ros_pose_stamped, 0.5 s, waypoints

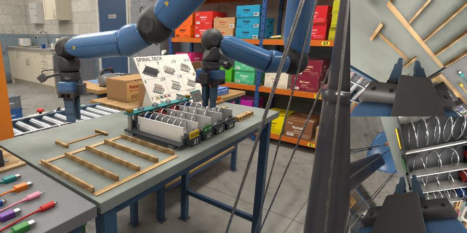R 304 -17 981, 0 0 -100, 99 -12 0, 20. L 650 302 950, 0 0 -100, -48 88 1, 33. Base. Camera -141 920 1219, 51 -82 -27, -85 -53 1
right_pose: {position: {x: 0.3043, y: -0.0170, z: 0.9806}, orientation: {x: -0.749, y: -0.663, z: -0.002, w: 0.001}}
right_gripper: {position: 0.0196}
left_pose: {position: {x: 0.6501, y: 0.3016, z: 0.9501}, orientation: {x: 0.246, y: -0.969, z: -0.002, w: 0.002}}
left_gripper: {position: 0.0325}
base: {forward: 0.0000, left: 0.0000, turn_left: 0.000}

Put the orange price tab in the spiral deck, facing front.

right_pose: {position: {x: 0.3698, y: -0.1941, z: 0.9871}, orientation: {x: -0.749, y: -0.663, z: -0.001, w: -0.001}}
left_pose: {position: {x: 0.6502, y: 0.3012, z: 0.9502}, orientation: {x: 0.246, y: -0.969, z: -0.002, w: 0.002}}
